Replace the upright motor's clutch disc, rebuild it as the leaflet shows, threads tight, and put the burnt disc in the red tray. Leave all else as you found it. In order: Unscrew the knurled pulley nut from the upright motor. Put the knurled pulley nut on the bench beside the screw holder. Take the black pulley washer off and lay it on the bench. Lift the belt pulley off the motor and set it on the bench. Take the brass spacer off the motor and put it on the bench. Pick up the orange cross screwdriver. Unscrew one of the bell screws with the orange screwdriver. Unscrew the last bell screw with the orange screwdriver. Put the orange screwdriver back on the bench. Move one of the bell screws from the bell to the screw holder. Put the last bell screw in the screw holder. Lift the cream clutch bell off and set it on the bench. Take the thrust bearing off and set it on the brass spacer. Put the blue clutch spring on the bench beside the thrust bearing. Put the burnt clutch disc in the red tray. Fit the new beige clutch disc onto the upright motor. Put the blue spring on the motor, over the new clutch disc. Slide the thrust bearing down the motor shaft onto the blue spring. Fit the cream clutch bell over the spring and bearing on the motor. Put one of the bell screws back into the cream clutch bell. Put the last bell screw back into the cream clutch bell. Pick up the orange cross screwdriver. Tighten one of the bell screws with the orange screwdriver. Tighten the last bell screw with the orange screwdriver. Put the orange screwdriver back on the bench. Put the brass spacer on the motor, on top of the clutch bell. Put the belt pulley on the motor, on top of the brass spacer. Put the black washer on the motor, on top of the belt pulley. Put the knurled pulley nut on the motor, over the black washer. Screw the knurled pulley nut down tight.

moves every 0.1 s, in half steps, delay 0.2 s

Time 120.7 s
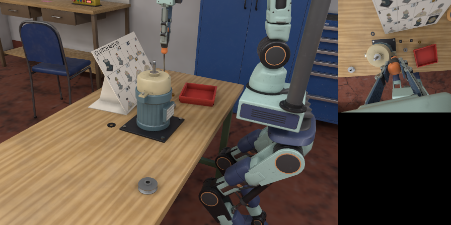C527 R496564530496600503533498594030e585481520

R499500498500614500500
R497500499500614500500
R498500501501614502500
R500500500500614500500
R500500500500614500500
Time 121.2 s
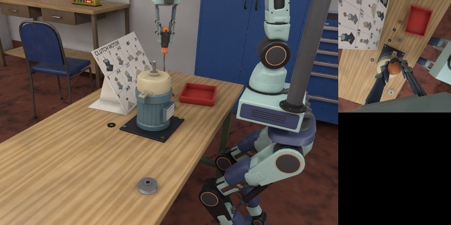C527 R495564530501600505599498516030e582482520

R498500501500614500500
R500502500500606500500
R500510500500566500500
R500518500500516500500
R500514500500456500500
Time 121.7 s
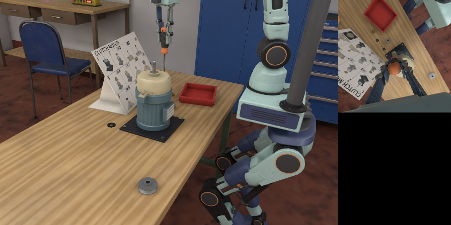C527 R495564530504600502566498425030e579482520

R501508497500410500500
R502508499500390500500
R502510499500386500500
R500508500499384498500
R500508500499384498500
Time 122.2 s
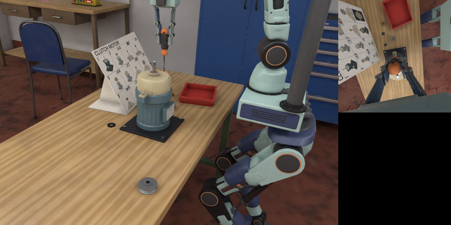C527 R496565530502600505597499477030e580482520

R501510502499382498500
R503510501500384500500
R500510500500382500500
R500510500499382498500
R498510501499384498500
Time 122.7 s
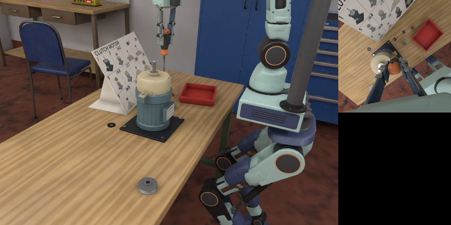C527 R496565530497600504567499575030e584482520

R500510500500384500500
R500510500500382500500
R500510500500384500500
R498508501500386500500
R498508501500384500500
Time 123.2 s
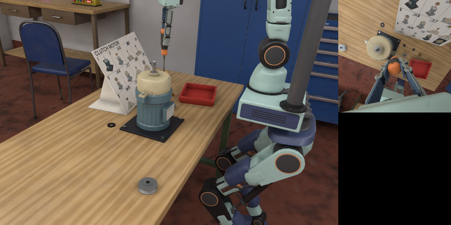C527 R496565531495600500466499594030e585481520

R498508501500382500500
R500508500500382500500
R500508500501382502500
R499508498500384500500
R497508499500386500500
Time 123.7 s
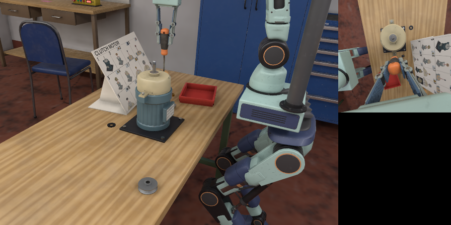C527 R496565531498600495401498514030e583482521

R498510501500394500500
R500510500500432500500
R500510500500474500500
hold
hold
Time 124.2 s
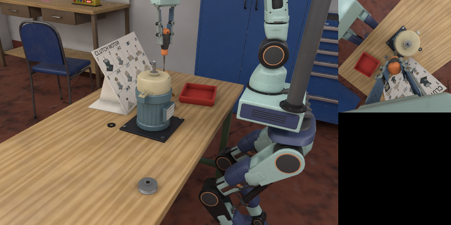C527 R495565531502600496422499438030e580482522

R500498500
R500488500500506500500
R500486500500546500500
R500494500500588500500
R500500500500610500500
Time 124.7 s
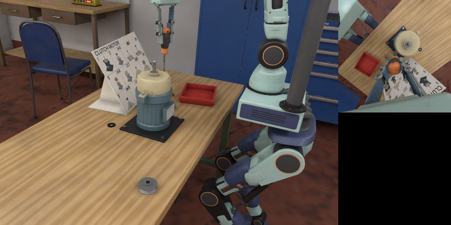C527 R495564531502600495419499442030e580482522

R502498499500612500500
R502498499500614500500
R500500500502614499500
R500500500502614499500
R502500499500614500500
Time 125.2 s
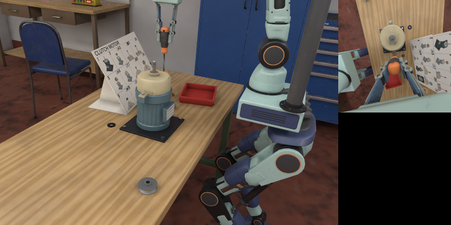C527 R496563531497600496408498539030e584482521

R502500499500614500500
R500500500500616500500
R499500498500614500500
R499500498500614500500
R499500498500614500500
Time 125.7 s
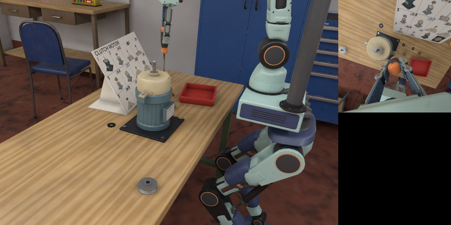C527 R496563531495600501491498600030e585481520

R499500498500614500500
R500500500500614500500
R500500500500612500500
R500498500500614500500
R498498501501616502500
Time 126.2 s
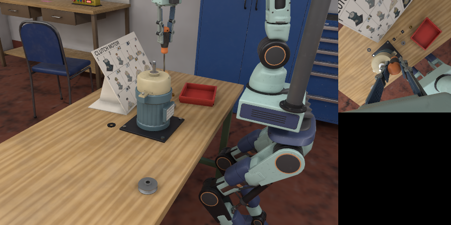C527 R496564530499600505583498556030e583482520

R498500501500616500500
R500500500500614500500
R498500501500614500500
R500502500500606500500
R500512500500564500500
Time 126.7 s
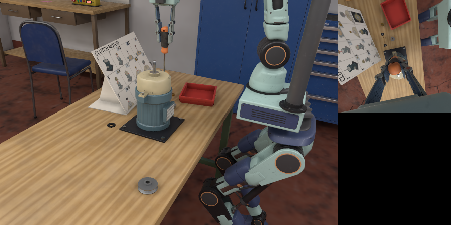C527 R495563530504600503588498453030e580482521

R500520500500516500500
R500514500500458500500
R502508499500412500500
R502508499500388500500
R502508499500384500500
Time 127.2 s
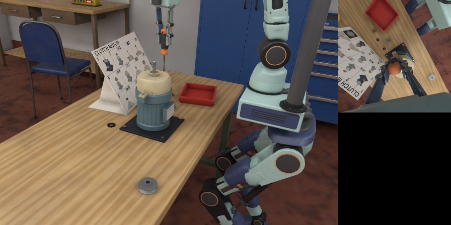C527 R495565530504600503579499439030e579482521

R500508500499384498500
R500508500499384498500
R500508500499384498500
R501508502500382500500
R501508502500384500500
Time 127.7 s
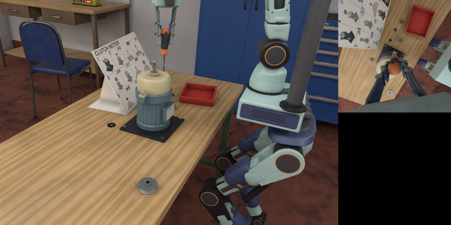C527 R496565530499600505592499540030e582482520

R501508502500382500500
R500508500502384499500
R500508500502382499500
R500508500500384500500
R499508503500384500500
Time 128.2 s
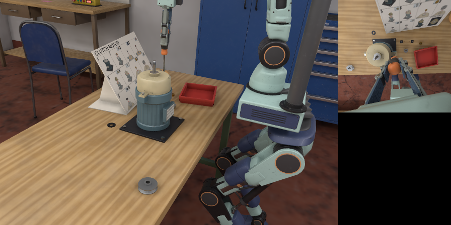C527 R496565530495600502508499600030e585481520

R498508501500384500500
R498508501500384500500
R498508501500382500500
R500508500500384500500
R499508498501382502500
